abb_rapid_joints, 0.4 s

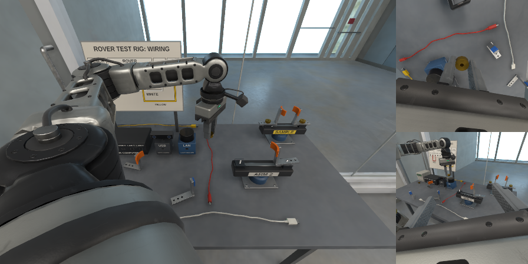R joints 17 54 0 112 -47 66 -68, 400 -184 1150, 16 99 -7, 97 -14 20, 110. L joints 83 78 -78 114 91 -96 145, 373 360 1012, 0 0 -100, -94 -34 0, 25. Torso joints 443. Base. Head 52 38. Camera 93 68 1329, 49 62 -62, 79 -62 0
T_ROB_R: MoveAbsJ [17.1,54.2,-0.5,112.2,-46.8,66.3,-67.9], vmax, fine, tool0;
T_ROB_R: g_MoveTo 110.0;
T_ROB_L: MoveAbsJ [83.4,78.5,-77.9,114.1,91.1,-95.9,145.2], vmax, fine, tool0;
T_ROB_L: g_MoveTo 24.9;
Set_torso [443.2];
Set_base [0.0,0.0,0.0];
Set_head [51.9,38.0];

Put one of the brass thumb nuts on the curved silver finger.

T_ROB_R: MoveAbsJ [17.4,54.3,-0.5,112.3,-46.7,66.3,-67.7], vmax, fine, tool0;
T_ROB_L: MoveAbsJ [88.9,55.9,-80.8,98.5,90.4,-98.2,156.1], vmax, fine, tool0;
T_ROB_L: g_MoveTo 0.4;
Set_torso [441.2];
Set_base [-0.3,0.0,0.0];
